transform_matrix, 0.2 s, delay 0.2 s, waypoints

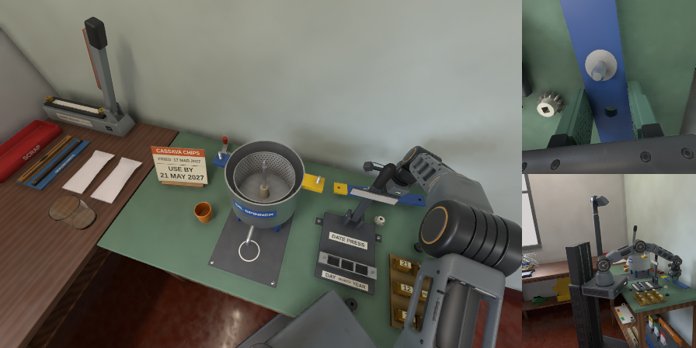R 545 329 53, -15 14 -98, 69 73 0, 40. Base. Head 57 55. Camera -20 227 728, 31 48 -82, 84 -55 0
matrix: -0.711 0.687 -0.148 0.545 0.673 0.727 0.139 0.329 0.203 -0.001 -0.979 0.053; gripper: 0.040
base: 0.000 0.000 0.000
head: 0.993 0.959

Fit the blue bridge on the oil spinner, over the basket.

matrix: -0.833 0.524 -0.176 0.524 0.515 0.851 0.099 0.349 0.202 -0.008 -0.979 0.144; gripper: 0.001
head: 0.991 0.959
